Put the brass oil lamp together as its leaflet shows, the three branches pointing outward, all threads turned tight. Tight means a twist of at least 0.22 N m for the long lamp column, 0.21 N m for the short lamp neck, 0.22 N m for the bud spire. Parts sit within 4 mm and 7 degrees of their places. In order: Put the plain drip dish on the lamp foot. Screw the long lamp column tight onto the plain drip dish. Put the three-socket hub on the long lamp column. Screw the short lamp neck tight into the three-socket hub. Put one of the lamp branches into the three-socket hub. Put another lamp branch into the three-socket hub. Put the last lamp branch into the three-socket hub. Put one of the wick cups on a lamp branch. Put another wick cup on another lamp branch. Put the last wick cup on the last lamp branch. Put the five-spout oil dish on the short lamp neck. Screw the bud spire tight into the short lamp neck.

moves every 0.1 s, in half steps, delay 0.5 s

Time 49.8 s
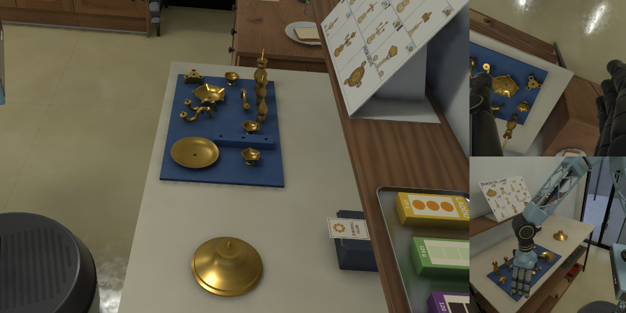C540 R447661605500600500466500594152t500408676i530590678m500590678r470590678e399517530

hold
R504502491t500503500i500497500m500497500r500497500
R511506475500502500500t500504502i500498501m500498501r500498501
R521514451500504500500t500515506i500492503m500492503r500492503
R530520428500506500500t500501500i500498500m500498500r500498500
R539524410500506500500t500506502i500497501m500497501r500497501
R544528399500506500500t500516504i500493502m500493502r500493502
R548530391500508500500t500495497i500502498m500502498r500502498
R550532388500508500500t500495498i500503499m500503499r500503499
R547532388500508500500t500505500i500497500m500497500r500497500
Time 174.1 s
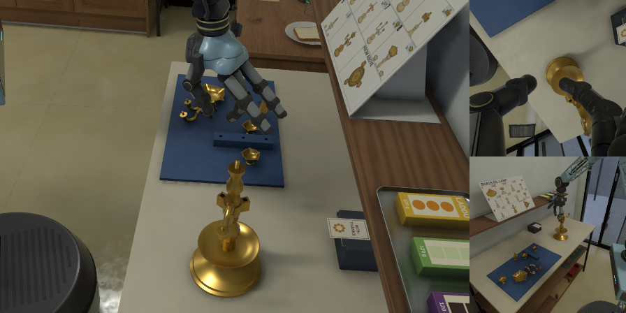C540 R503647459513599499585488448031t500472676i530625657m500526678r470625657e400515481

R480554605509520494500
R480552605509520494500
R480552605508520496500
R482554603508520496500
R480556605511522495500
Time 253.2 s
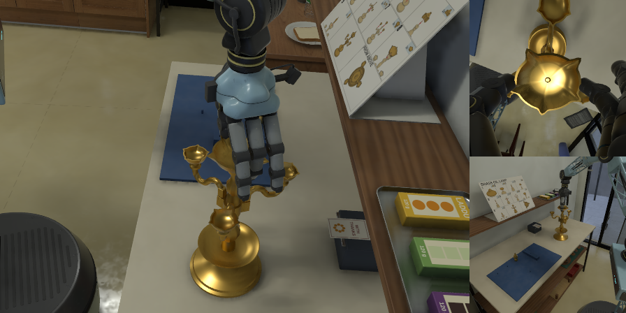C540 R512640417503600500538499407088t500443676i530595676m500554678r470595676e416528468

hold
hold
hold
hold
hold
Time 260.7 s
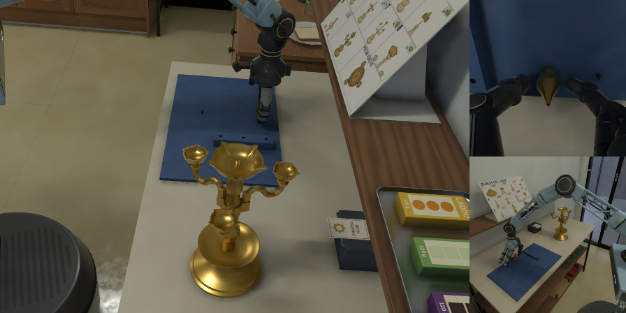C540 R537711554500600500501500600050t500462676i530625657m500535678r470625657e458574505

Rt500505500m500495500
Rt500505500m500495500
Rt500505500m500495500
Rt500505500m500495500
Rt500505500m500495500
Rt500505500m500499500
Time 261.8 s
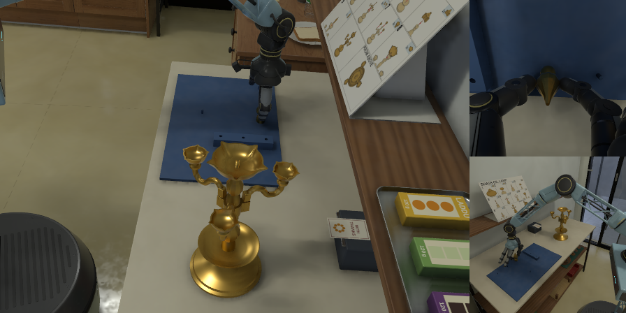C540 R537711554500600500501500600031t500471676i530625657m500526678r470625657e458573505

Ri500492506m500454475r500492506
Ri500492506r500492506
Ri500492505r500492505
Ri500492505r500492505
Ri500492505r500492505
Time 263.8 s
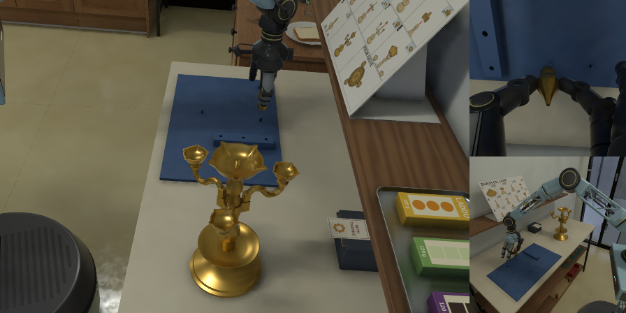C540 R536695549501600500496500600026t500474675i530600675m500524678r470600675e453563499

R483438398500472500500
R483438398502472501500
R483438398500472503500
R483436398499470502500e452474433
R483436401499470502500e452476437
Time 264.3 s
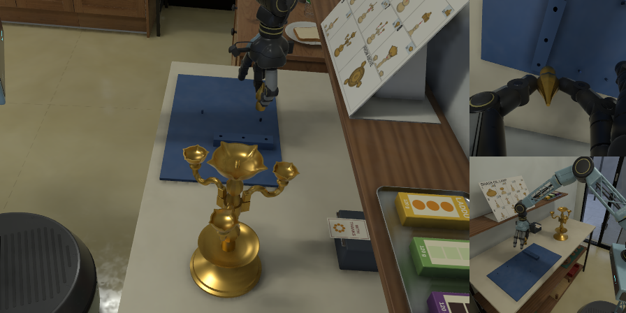C540 R532678523500600500470500595026t500474675i530600675m500524678r470600675e442550480

R483438398499472502500
R483440398502472501500
R483438398502472501500
R481436397499472502500
R483438401499472502500
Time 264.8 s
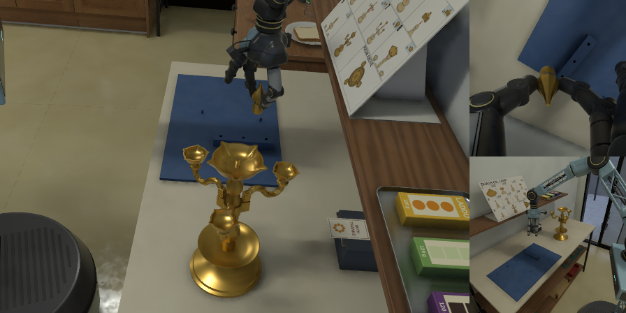C540 R527663498500600500448500585026t500474675i530600675m500524678r470600675e431543465

R483438401500472500500
R483438398500472500500
R483438398500472500500e460498456
R483438401500472500500
R483440398500472500500
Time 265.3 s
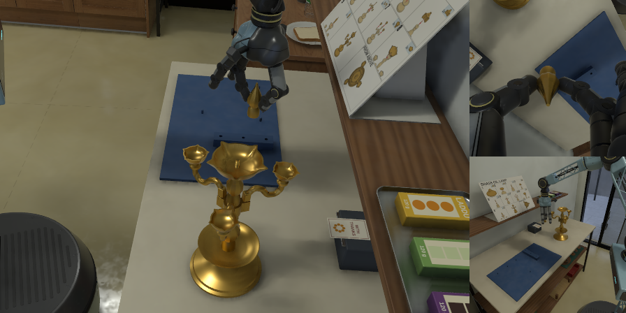C540 R522647471500600500427500568026t500474675i530600675m500524678r470600675e418537451

R483440401499472502500
R484446404499474502500
R485460412500476500500
R488488435500482500500
R493516462499490502500
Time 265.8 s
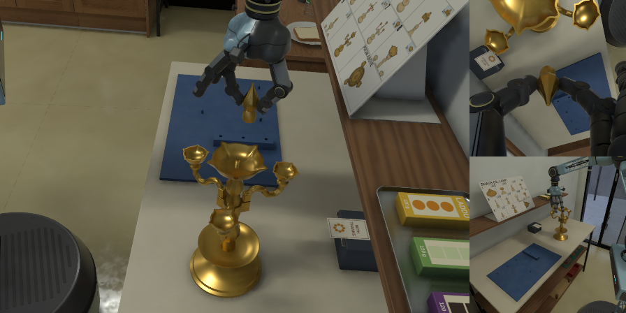C540 R517630444501600501411500546026t500474675i530600675m500524678r470600675e406534440

R499530484499496502500
R499528494500498500500
R498516499
hold
hold
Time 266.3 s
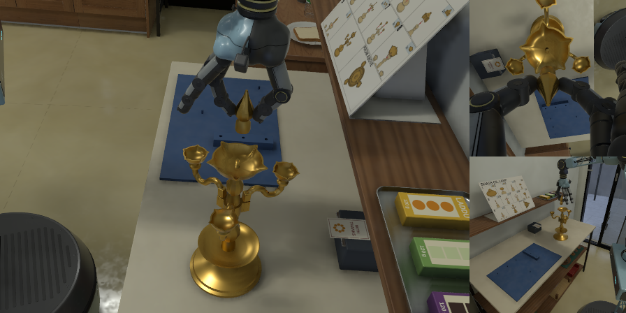C540 R513621422500600501404500526026t500474675i530600675m500524678r470600675e399536432

hold
R495506489
R494516481497500500500
R495524484
R498528493
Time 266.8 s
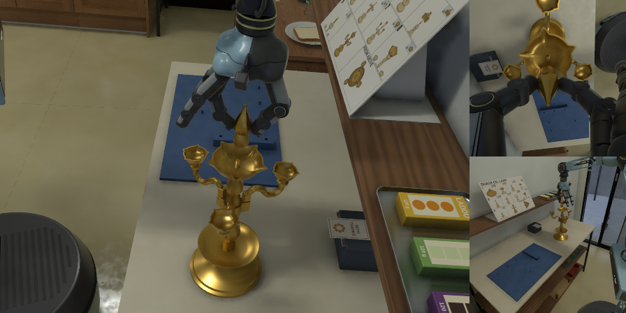C540 R513627421500600501403500525026t500474675i530600675m500524678r470600675e400538430

R498522496
R500514497
R500510500
R499510502
hold
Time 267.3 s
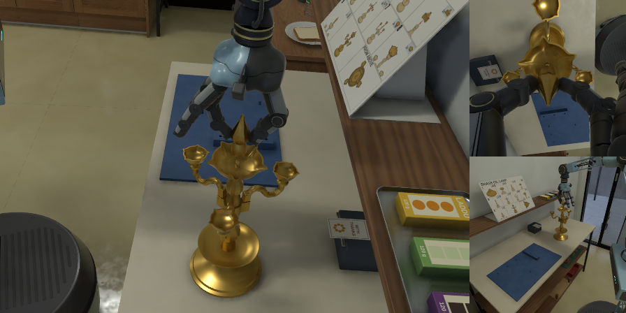C540 R512631418499600500403500525026t500474675i530600675m500524678r470600675e400539429

hold
hold
hold
hold
R500508500e499506492
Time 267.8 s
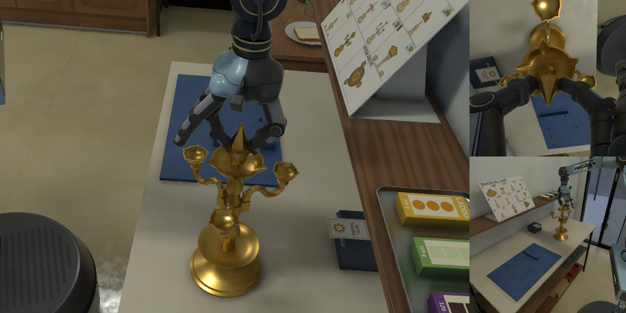C540 R512635418500600499403500525026t500474675i530600675m500524678r470600675e400540428

R499514502500504500500
R500512500500528500500
R500502500498554499500
R499500502498576499500
R499500502500588500500
R499500502500592500500
R499500502500592500500
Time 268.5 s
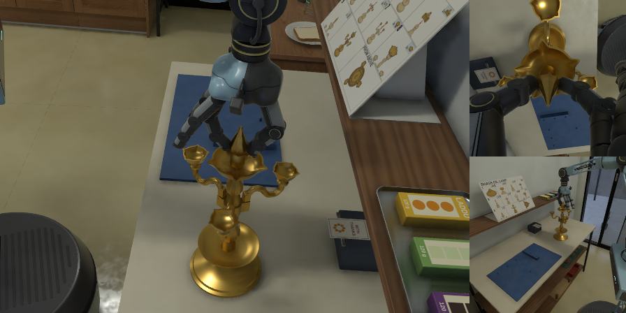C540 R512637417500600500404500528026t500474675i530600675m500523677r470600675e401540428

R499500502500592500500e507486528
R499500502498592499500
R499500502498592499500
R499500502500592500500
R499500502500592500500
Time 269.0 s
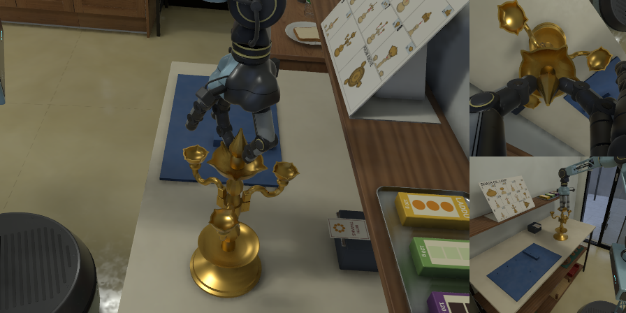C540 R512637417500600500449500586026t500474675i530600675m500523677r470600675e403535436

R499500502500592500500e510492527
R500500503499592502500
R499500502499592502500
R500500503498592499500
R499500502498592499500
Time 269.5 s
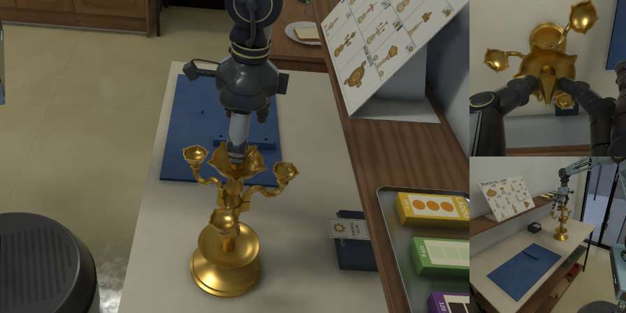C540 R512637417500600500532500595026t500474675i530600675m500523677r470600675e406532444

R499500502500592500500
R502500501500592500500e512496521
R500500500500592500500
R500500500500592500500
R500500500499592502500
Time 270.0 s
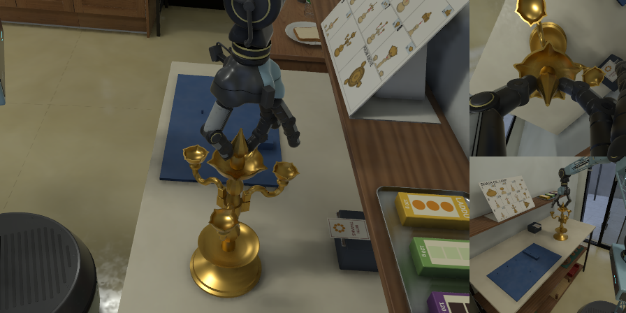C540 R512637417500600500589500545026t500474675i530600675m500523677r470600675e408530450

R500500500499592502500
R500500500500592500500
R500500500500592500500
R500500500500592500500e511498523
R500500500499592502500
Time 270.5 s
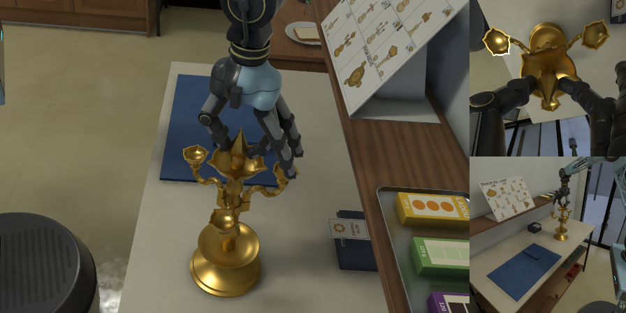C540 R512637417501600500592500462026t500474675i530600675m500523677r470600675e411528457

R500500500500592500500
R500500500498592499500
R500500500498592499500
R500500500500592500500e512504521
R500500500500592500500
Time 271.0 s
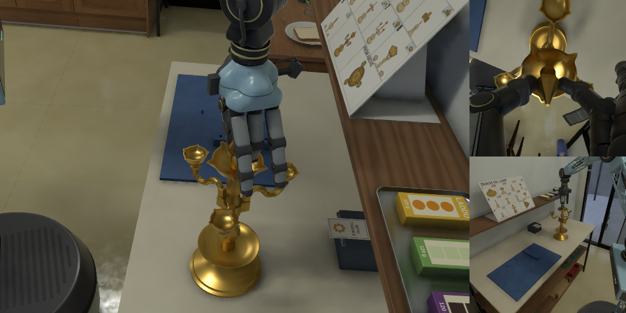C540 R512637417501600500523500403026t500474675i530600675m500523677r470600675e415528466

R498500499500592500500
R498500499499592502500
R498500499500592500500
R498500499500592500500
R497500500500592500500e513506522
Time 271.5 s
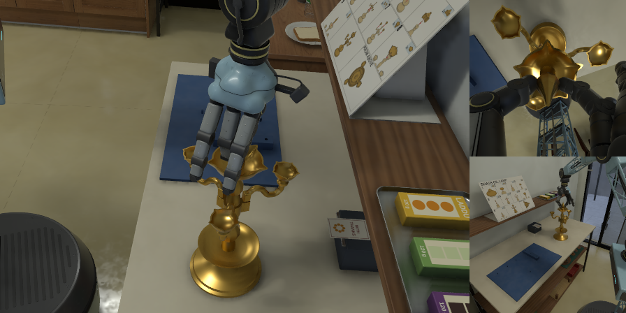C540 R512637418501600500448500414026t500474675i530600675m500523678r470600675e418528472

R497500500499592502500
R497500500499588502500
R497500500500566500500
R497500500500540500500
R497500500500528500500e517510527
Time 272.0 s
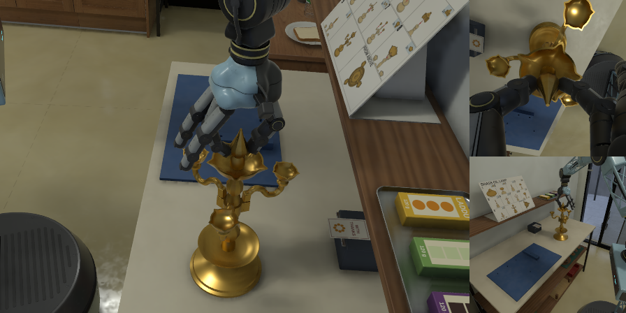C540 R512637418501600500401500484026t500474675i530600675m500523677r470600675e422529479

R497502500499526502500e533520549
R497500500499524502500e539528561
R497500500500514500500
hold
hold
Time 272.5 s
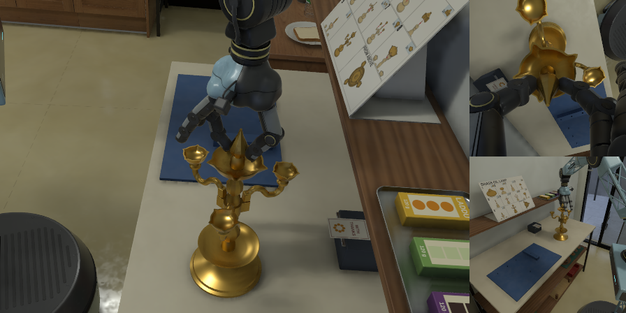C540 R512637418500600500414500551026t500474675i530600675m500523678r470600675e426532486

Rt500529487m500457477
Rt500514495m500477492e504504508
Rt500499500m500499500
Rm500501500
R498500499500496500500
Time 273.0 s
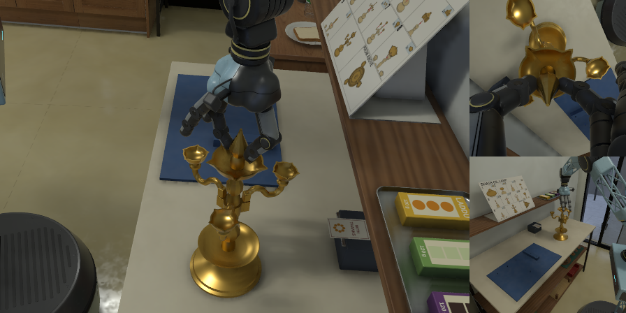C540 R512637418500600500422500563026t500474675i530600675m500523677r470600675e431535494

R498502499500472500500t500501500m500501500
R500502500500444500500t500500499m500501500
R500500500500424500500t500495500i500503498m500505500r500503498
R499500502500412500500t500493500i500514491m500506500r500514491
R499498502500408500500t500493501i500515490r500515490
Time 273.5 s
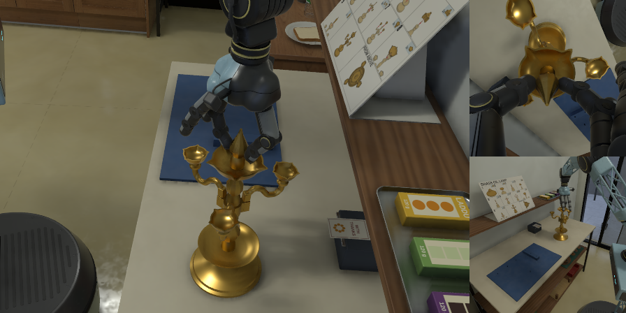C540 R512637418500600500422500562030t500471675i530600675m500524678r470600675e432536495

R500498500500408500500t500497501i500516489m500503500r500516489
R501500498500408500500i500513490r500513490
R500500500500408500500t500501500i500510492r500510492
R499498502500410500500
R500500500503410500500i500503497r500503497
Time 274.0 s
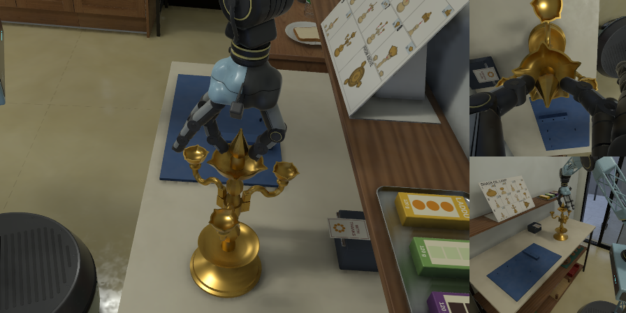C540 R512637418500600500401500514037t500468675i530603672m500529678r470603673e429533490

R500500500503408500500
R500500500500408500500i500501499r500501499
R500498503500410500500
R500500503500410500500
R500500497500408500500
